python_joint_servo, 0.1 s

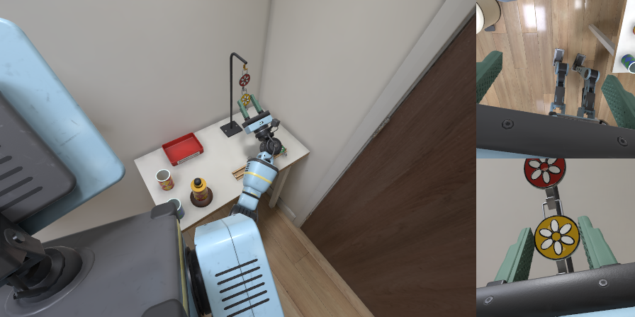R joints 57 10 40 83 -74 54 -88, 627 -488 263, 81 22 55, 27 -96 0, 49. L joints 166 35 -100 75 -58 115 -137, 493 252 490, 0 0 -100, 0 -100 0, 110. Torso joints 360. Base. Camera 8 -223 808, 54 -21 -81, -33 -94 2
right.servo_j([1.003, 0.178, 0.706, 1.449, -1.285, 0.947, -1.541])
right.gripper.move(0.049)
left.servo_j([2.895, 0.615, -1.749, 1.302, -1.004, 2.009, -2.384])
left.gripper.move(0.110)
torso.move(0.360)
base.move(0.000, 0.000, 0.000)

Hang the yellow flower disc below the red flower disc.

right.servo_j([1.035, 0.147, 0.739, 1.379, -1.213, 0.999, -1.652])
right.gripper.move(0.043)
